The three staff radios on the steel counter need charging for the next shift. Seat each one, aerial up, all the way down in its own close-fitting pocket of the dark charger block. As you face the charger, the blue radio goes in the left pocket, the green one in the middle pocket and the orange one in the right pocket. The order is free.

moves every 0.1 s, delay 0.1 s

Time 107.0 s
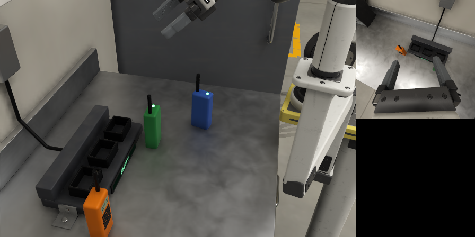C537 R492568412423562482475497597068

hold
R499503499500499501500
R496509496500498501500
R491520492501496503500
R487531487501494505500
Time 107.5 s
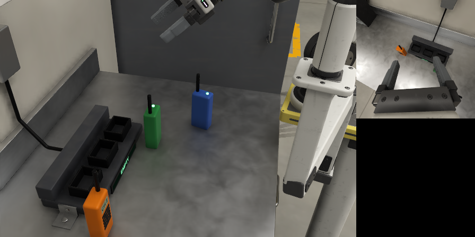C537 R491571410423561480473497596068

R482541483500489506500
R478549480500485505500
R480545483500485504500
R486534487499488503500
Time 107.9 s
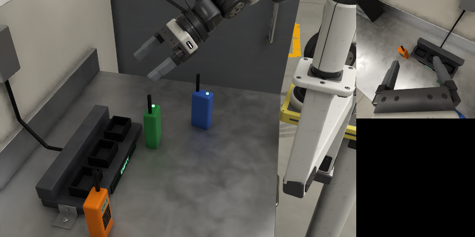C537 R483588403423555468457493590068

R491525490499489501500
R491523491499489500500
R487529489499485499500
R483538486500480499500
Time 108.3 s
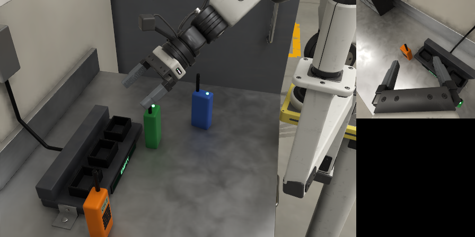C537 R479598400427553457445493584068

R482542485500476498500
R483542486499475497500
R483541487499475497500
R483540487499475498500
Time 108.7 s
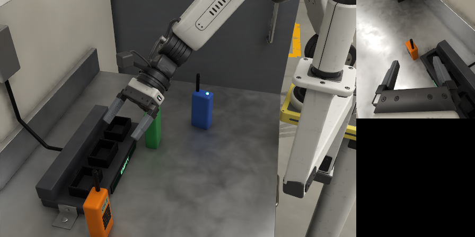C537 R471617393450555433419497558068

R484538488499476499500
R485536488499477499500
R488532486499482499500
R491526484499489499500
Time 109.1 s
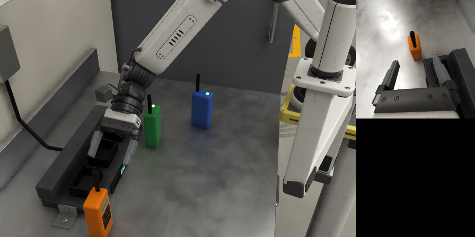C537 R465631388473555421405499531068

R494517485500495500500
R496510489500498500500
R498504494
hold
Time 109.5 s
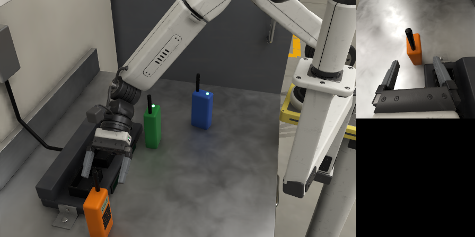C537 R462639383483555418402500521068

hold
hold
R500503495
R499506489
R497512481
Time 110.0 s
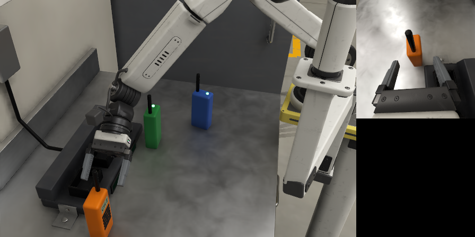C537 R462640381483554418402500521068

R496516475500500500482
R496516475
R496513480
R497508488
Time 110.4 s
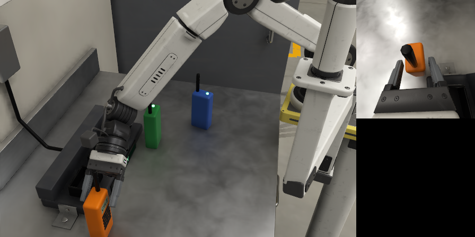C537 R461646371483554418402500521050

R498505493
hold
hold
hold
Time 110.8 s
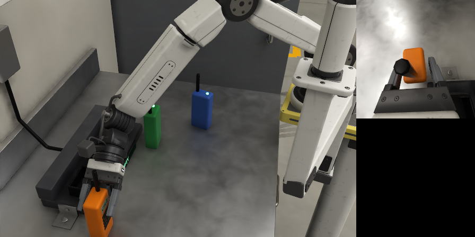C537 R460648368483554418402500521050

R500500500500500500460
R500500500500500500460
R500500500500500500463
hold
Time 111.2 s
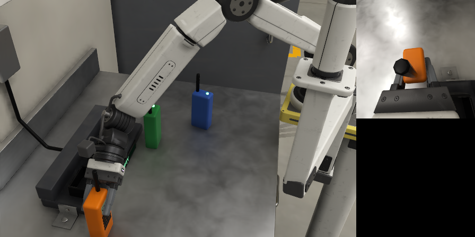C537 R460648368483554418402500521034

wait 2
R500494500
R501486500
R506475502498499499500
R511469506497498497500
R513471519496498496500
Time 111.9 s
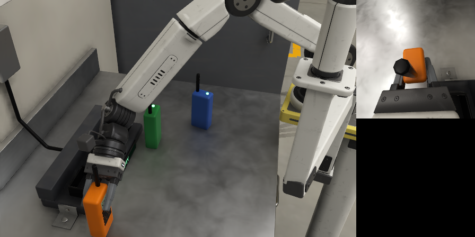C537 R461643369483554417402501520034

R512477532497498497500
R506481544499499499500
R499483551501501501500
R496485555502501502500
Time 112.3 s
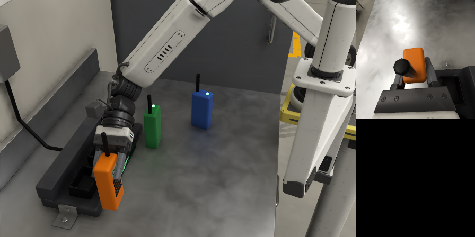C537 R465632381487551415402505518034

R495487556502501502500
R495488556502501501500
R494490556
R494492556501501501500
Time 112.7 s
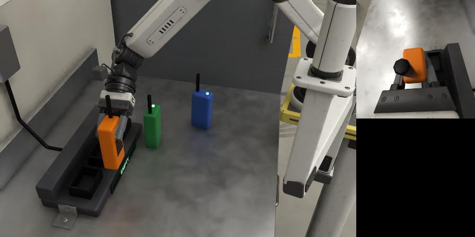C537 R464627404484553417402502520034

R494493556501502501500
R493493556501502501500
R493495554501502501500
R494501545
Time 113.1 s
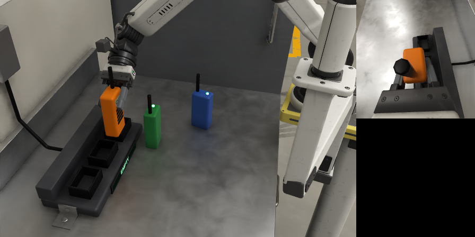C537 R461623428482554418402501522034

R496508533
R498513519
R499513507
R500508501
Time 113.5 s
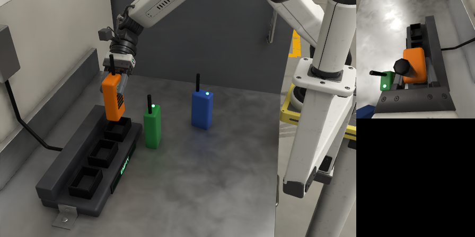C537 R459626442481554418403500523034

hold
R500500500
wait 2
R500504500
R501509499
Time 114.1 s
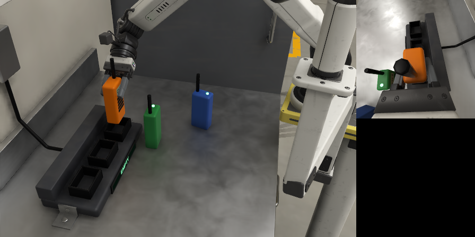C537 R459628443481555418403500523034

R501514499500501501500
R500518500
R500520500
R500519500
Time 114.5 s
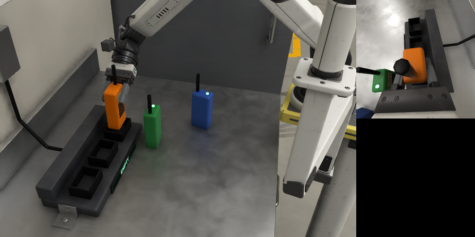C537 R459634442480554419403499524034

R500517500
R500514500
R500510500
R500507500
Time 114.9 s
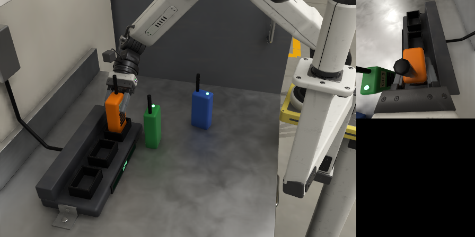C537 R459640443480554419403499524034

hold
hold
R500504500500500500534
R500502500
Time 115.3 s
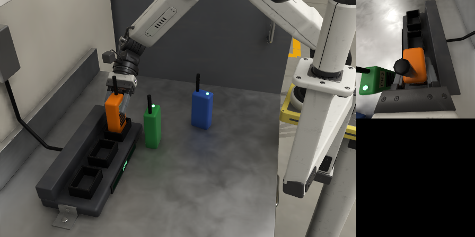C537 R459640443480554418403500524034

R500499499500500501500
hold
hold
hold
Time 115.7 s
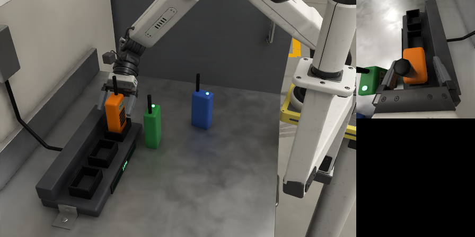C537 R459641442480554419403500524068

hold
hold
R501496505
R503492512
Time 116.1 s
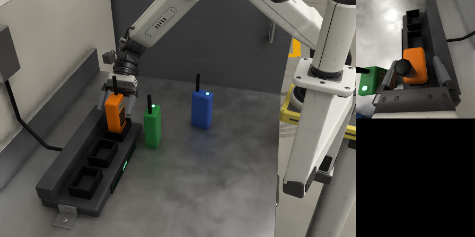C537 R459641442480554419403500524068

R506485523
R510480532
R517483538501502500500
R526490539501504499500
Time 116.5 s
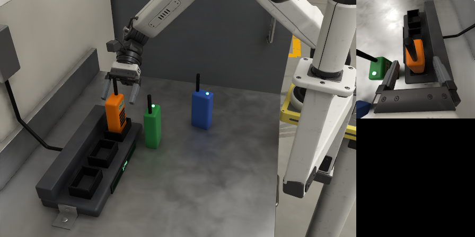C537 R461636449480554419403500524068

R535496536501505499500
R542498531501505500500
R547500526501504500500
R549500524501504499500
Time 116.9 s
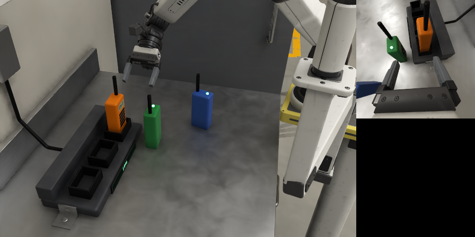C537 R475632466475556421405500530068

R550500523501504499500
R550501521502504499500
R551503516502505499500
R552504509501506499500
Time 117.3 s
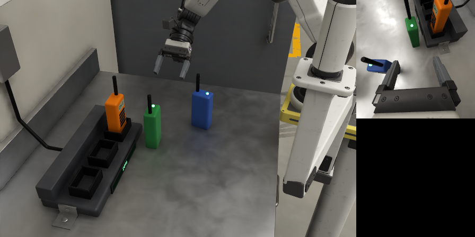C537 R496632476470557424407500536068

R551504502501506500500
R547505496501506499500
R534508490501505499500
R520510486500503499500
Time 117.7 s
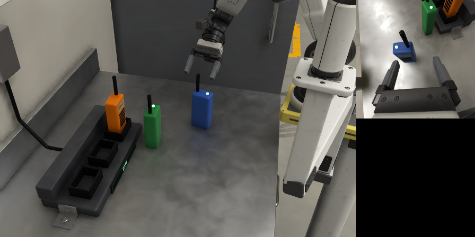C537 R517634478464559428411500545068

R507511486
R499509489
R497505494
R499502498
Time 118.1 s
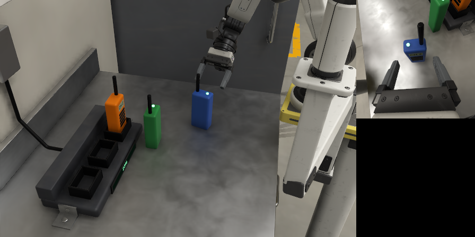C537 R522638472462559429412500547068

hold
hold
hold
R497503496
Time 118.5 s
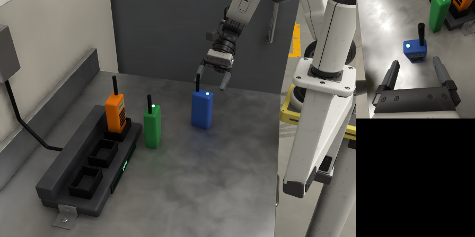C537 R522639472462559429412500547068

R494507491
R491513483500501501500
R488517478
R489517479
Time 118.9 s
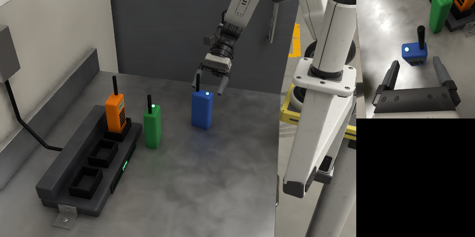C537 R520642468462559429412500547068

R491514483
R494509489
R496505494
R498502497
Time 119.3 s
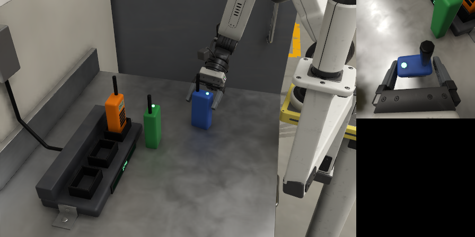C537 R516648461461559429412500548068

hold
hold
R500500500500500500460
R500500500500500500460
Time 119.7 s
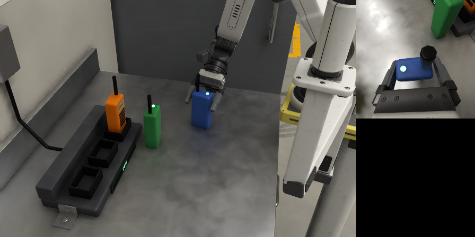C537 R515648460461559429412500548068

R500500500500500500460
R500500500500500500490
R500500500500500500490
R500500500500500500490
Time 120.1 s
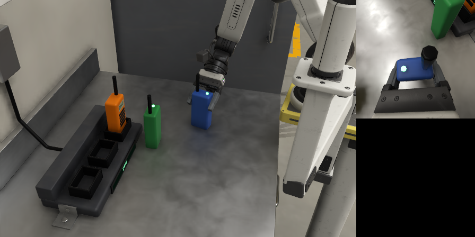C537 R515648460461559429412500548054

hold
hold
hold
hold
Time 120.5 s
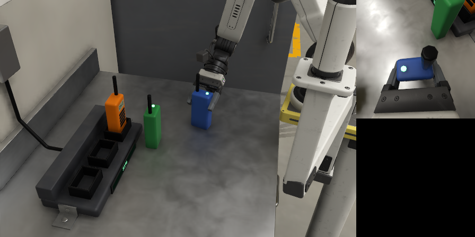C537 R515648460461559429412500548054

R500493500
R499485499
R495476492501502499500
R489470483501505497500
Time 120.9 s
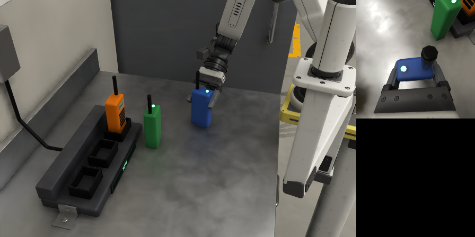C537 R515645460461559429412500548054

R480469469501510496500
R474470457501514495500
R472472451502516495500
R472473450502517495500
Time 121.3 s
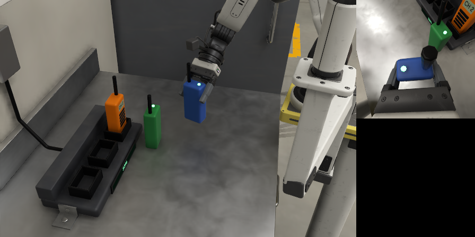C537 R508633448456563436419503559054

R469475452502519495500
R465477454503521495500
R459481459503522496500
R453486464504524498500
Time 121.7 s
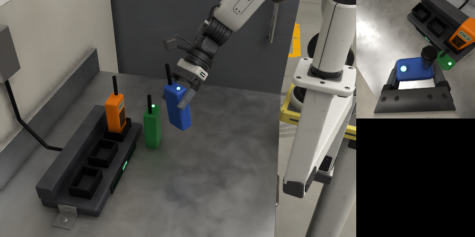C537 R495623428446569451438506578054

R453492470504524499500
R456496475503522500500
R459499479502520501500
R462501481502518502500
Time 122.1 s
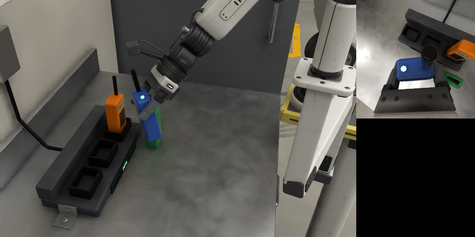C537 R478619416436572472463504593054

R461502481502519504500
R459503480502521506500
R458504479501522507500
R459505479501522508500
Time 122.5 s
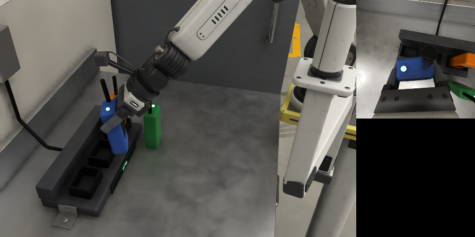C537 R462620407428569493491500600054

R466510483501518508500
R476515488501513507500
R486516494500507505500
R495513497500503502500
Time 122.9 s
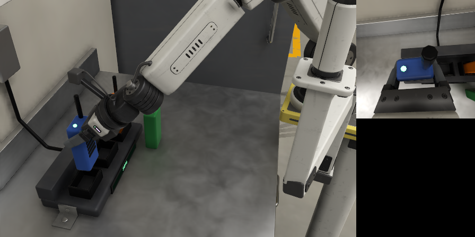C537 R446623400422561516519499598054

R499508499
hold
hold
hold
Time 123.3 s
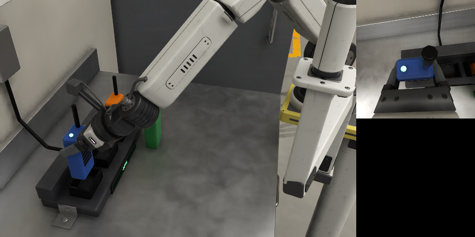C537 R444628398421559519524500597054

R500504501
R500509501
R501515501501500500500
R501518501
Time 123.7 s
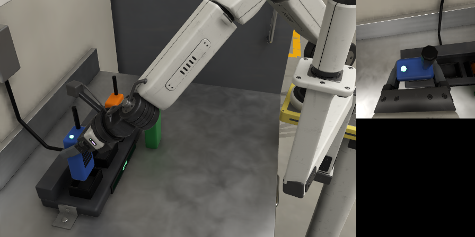C537 R444630398421559519524500597054

R500520500
R500520500
R500518500
R500515501
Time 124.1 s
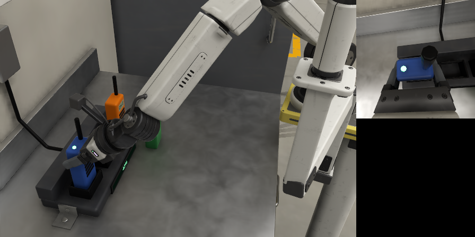C537 R444637398421559520524499597054

R500510501
R500507501
hold
hold
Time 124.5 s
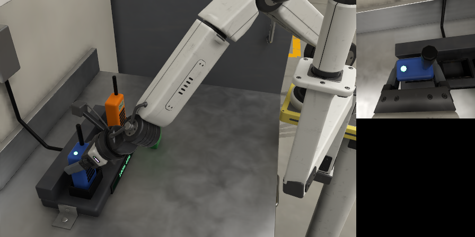C537 R444641398421559519524500597054

R500504501500500500514
R500502501
R500501501
hold
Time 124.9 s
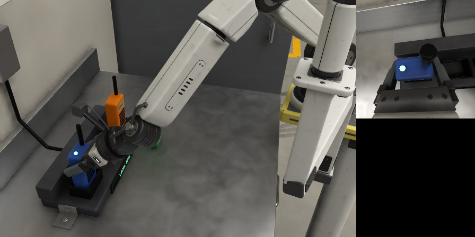C537 R444641399422559519524500597064

hold
hold
hold
hold
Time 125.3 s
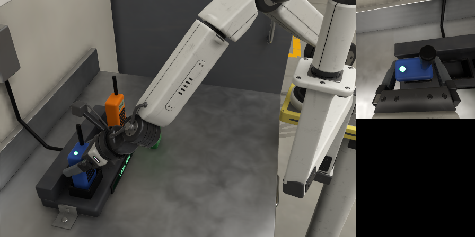C537 R444641399421559519524500597068

R505496499
R512491497
R522484494
R529478495
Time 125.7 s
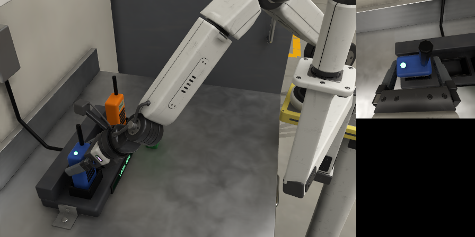C537 R445640398421559519524500597068

R529477504
R526480517501499500500
R524482531501498501500
R523483542
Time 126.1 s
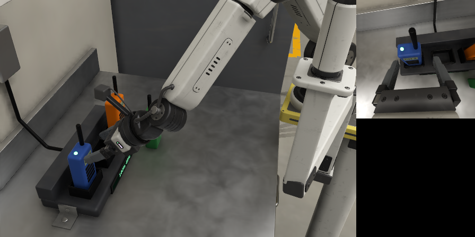C537 R456631399421558519523499597068

R522483548500499501500
R522483549500499502500
R522484549500499502500
R522485549500499501500
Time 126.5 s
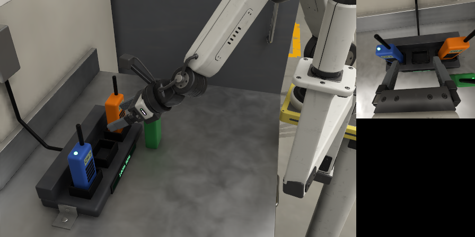C537 R467623419419556517521499598068

R522486548500499501500
R521488544
R516497534500500501500
R511507523501501501500
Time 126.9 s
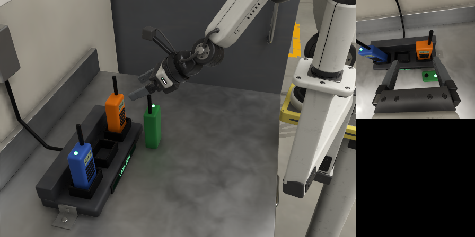C537 R476617439418555516519500598068

R505513512
R502514504
R500509501
hold
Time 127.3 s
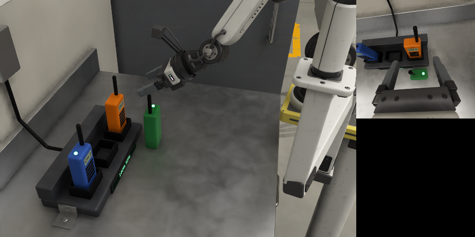C537 R479621445418554517520499598068

hold
hold
R500504500
R500510500
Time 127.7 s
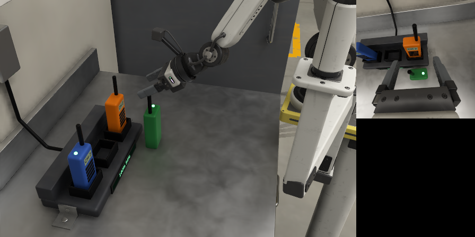C537 R479622445418554517520499598068

R500519500
R499526500499500500500
R499532500
R500535500
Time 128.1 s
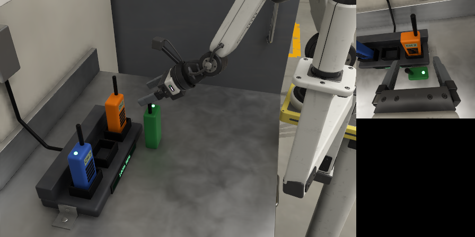C537 R479628445418554517520499598068

R500534500
R500530500
R500523500
R501516500
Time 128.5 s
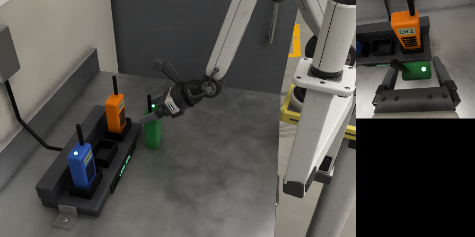C537 R479643445418554517520500598068

R501509500
R500505500
R500503500
hold
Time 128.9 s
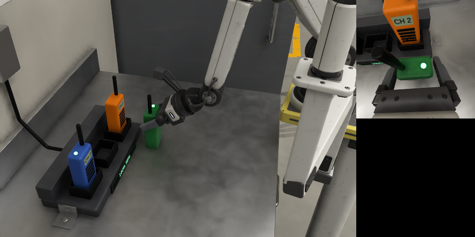C537 R479648445418554517520500598068

hold
R500500500500500500460
R500500500500500500460
R500500500500500500460
